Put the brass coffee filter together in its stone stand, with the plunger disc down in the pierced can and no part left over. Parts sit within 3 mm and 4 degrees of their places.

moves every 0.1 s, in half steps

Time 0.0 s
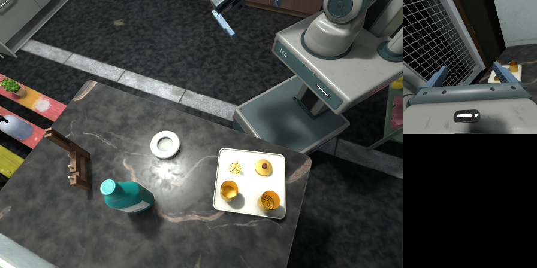C564 R526588362545507411416539461110e558521430

R500500500500500500460
R499504490503502502500
R497510477507504504500
R494520455514510508500
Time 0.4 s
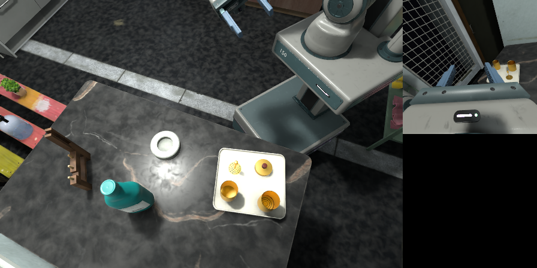C564 R526590359543511410415539464070e559521429

R490530434519516511500
R488538417524518514500
R487540411528520516500
R485540410528522519500
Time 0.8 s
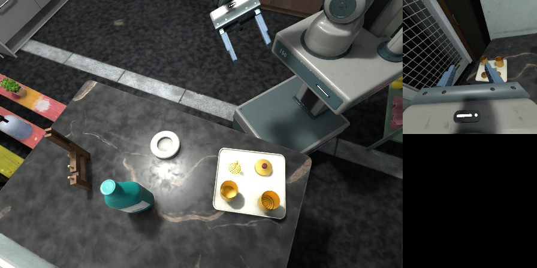C564 R523597342529530409408534482070e561517420

R487540411528522519500
R485542410528522516500
R484542412528522516500
R483544409528522519500
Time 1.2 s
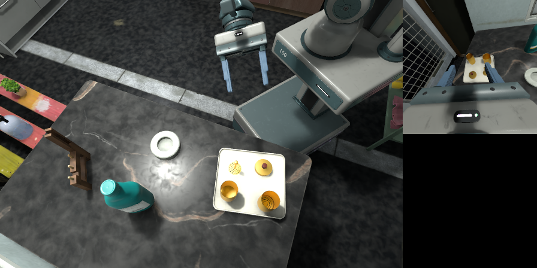C564 R520606323511550414403524502070e564514410

R483546409528522519500e483504465
R481554408528520516500
R480560410526520515500
R483560418520516514500
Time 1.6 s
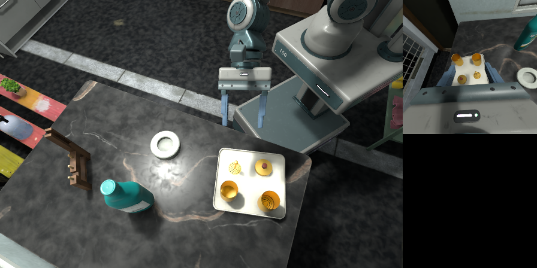C564 R517617305493565424402512519070e556517402

R487556435516514512500
R489554447514510508500e465522436
R492558449513508505500e494512402
R491562448510508506500
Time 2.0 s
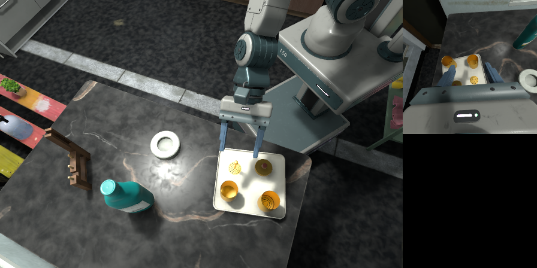C564 R515629293485571431404505526070e547522390

R487564451510508506500
R484572452508506507500
R486580453507504504500
R489570463
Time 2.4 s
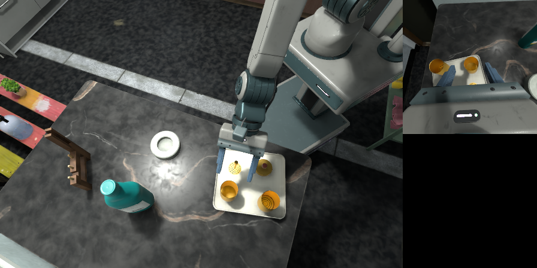C564 R512642284480574435404500529070e548528366

R491548476
R494522490
hold
R500500500
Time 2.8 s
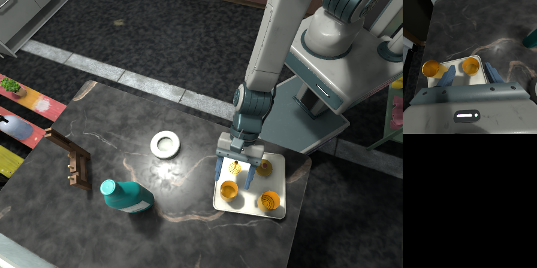C564 R511648281480574436405500530070e547532360

hold
R500502500
R499514495499500502500
R494530490
R492546482497500501500
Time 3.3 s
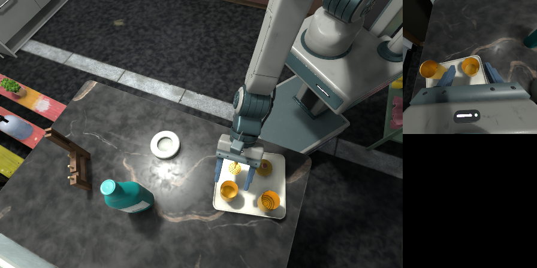C564 R510651280479573435405499530070e546534357

R491554479
R495548481
R497534485e491528476
R498516492e494514490
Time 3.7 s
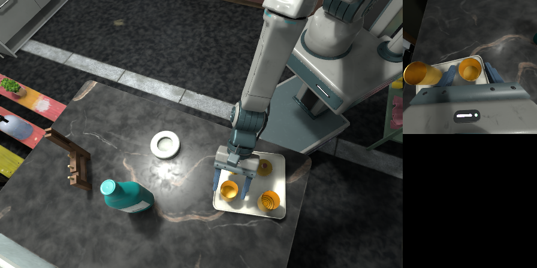C564 R509660276479573435405500530070e544542350

Re498506496
hold
R499498502500500500460
R499500502500500500460
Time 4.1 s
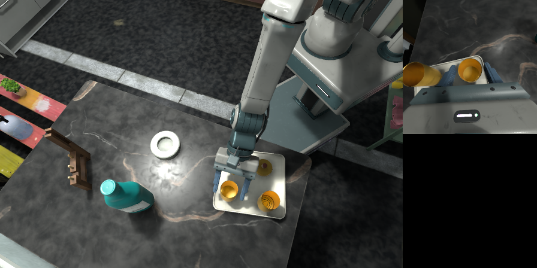C564 R509661275479573435405500530067e543542349

R500500500500500500460
R500500500500500500490
R500500500500500500490
R500500500500500500490
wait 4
R496486502500502500500
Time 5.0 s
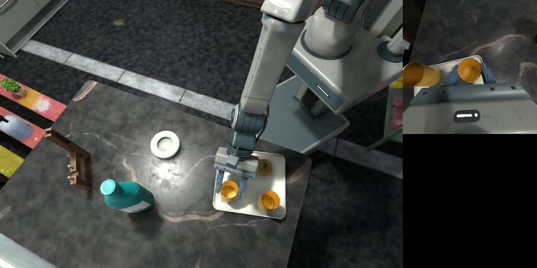C564 R509661275479573435405500530049e543542349

R489470507
R470456524500504500500
R447454543500508500500
R429460556500512500500
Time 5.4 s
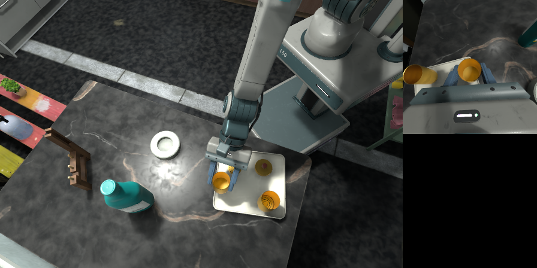C564 R501653281476573436406500534049e542538357

R421470561500512500500
R417480563500512500500e460496569
R416484565500514500500e459502571
R417488568500514500500e460506569
